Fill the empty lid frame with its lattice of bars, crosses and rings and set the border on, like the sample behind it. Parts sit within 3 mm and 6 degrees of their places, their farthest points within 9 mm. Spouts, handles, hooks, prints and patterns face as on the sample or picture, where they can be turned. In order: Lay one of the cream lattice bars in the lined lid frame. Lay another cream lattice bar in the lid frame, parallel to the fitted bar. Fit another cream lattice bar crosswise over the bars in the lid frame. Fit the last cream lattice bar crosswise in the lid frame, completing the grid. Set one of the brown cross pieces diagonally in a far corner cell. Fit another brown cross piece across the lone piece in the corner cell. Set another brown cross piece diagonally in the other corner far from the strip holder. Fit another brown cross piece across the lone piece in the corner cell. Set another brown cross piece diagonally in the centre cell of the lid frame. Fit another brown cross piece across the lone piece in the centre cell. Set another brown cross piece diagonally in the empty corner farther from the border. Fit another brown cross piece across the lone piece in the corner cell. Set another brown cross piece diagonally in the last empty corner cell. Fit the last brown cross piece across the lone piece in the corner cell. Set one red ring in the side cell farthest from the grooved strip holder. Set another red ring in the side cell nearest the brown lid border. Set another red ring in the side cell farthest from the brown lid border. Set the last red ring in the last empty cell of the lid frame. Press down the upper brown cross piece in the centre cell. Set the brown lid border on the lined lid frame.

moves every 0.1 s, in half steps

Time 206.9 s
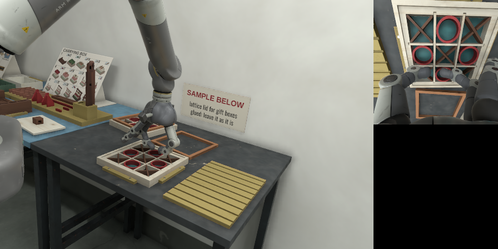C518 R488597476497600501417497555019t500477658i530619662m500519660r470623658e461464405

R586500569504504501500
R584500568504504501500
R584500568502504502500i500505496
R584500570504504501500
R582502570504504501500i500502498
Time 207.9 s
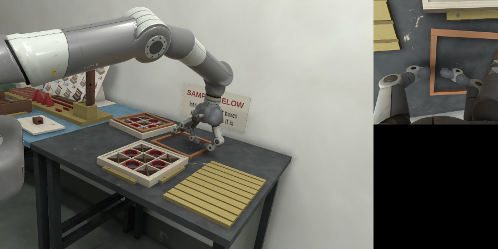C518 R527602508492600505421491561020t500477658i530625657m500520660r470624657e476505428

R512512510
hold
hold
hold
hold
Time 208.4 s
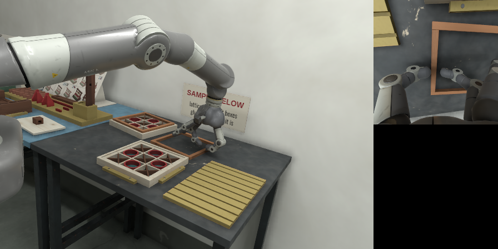C518 R528604509493600506421491561020t500477658i530625657m500520660r470624657e476508430

R500496500
R500490500
R500484500
R502482500
R502496500
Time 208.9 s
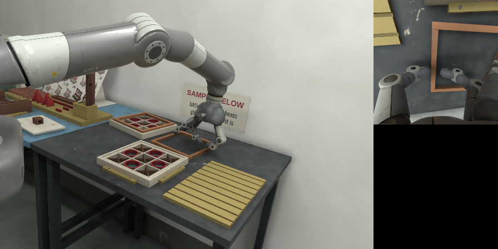C518 R528601509493600506421491561020t500477658i530625657m500520660r470624657e475507429

R500512498
R500518498
R502512498
R502506500
hold
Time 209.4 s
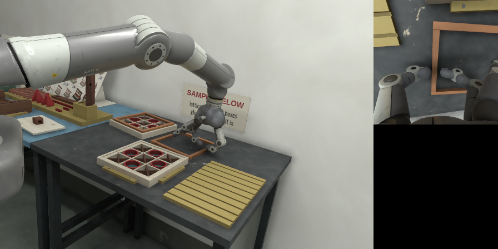C518 R529604509493600506421491561020t500477658i530625657m500520660r470624657e476508429

R500500500
hold
hold
R500494500
R500490500
R500484500
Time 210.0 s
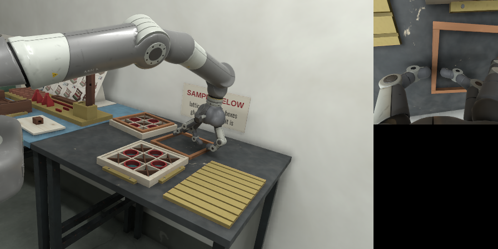C518 R529602509493600506421491561020t500477658i530625657m500520660r470624657e476508429

R500484500
R500496500
R500512498
R500518500
R500512500
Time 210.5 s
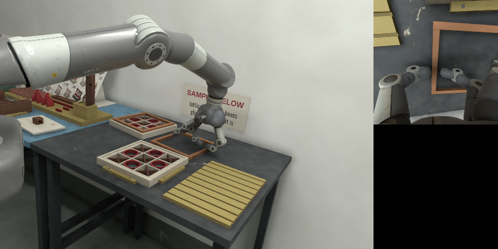C518 R529603509493600506421491561020t500477658i530625657m500520660r470624657e476508429

R500506500
hold
R500500500
hold
R500498500
R500494500
R500490500
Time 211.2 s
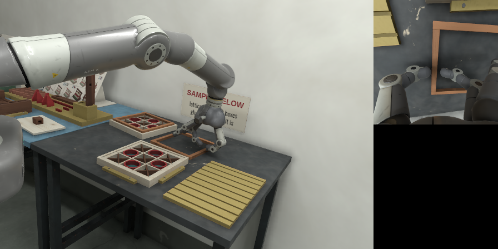C518 R529603509493600506421491561020t500477658i530625657m500520660r470624657e476508430

R500484500
R500484498
R500496498
R500512500500500502500
R500518500
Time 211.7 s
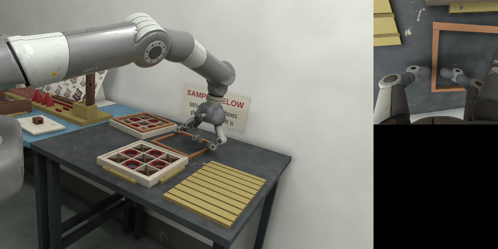C518 R529602509492600506421490561020t500477658i530625657m500520660r470624657e475508429

R500512500
R500504500
hold
hold
hold
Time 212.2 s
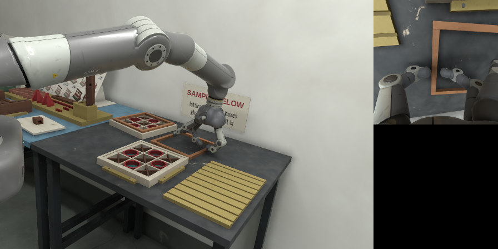C518 R529604509492599506421490561020t500477658i530625657m500520660r470624657e476509430

R500494500
R500490500
R500484500
R500484498
R500496498
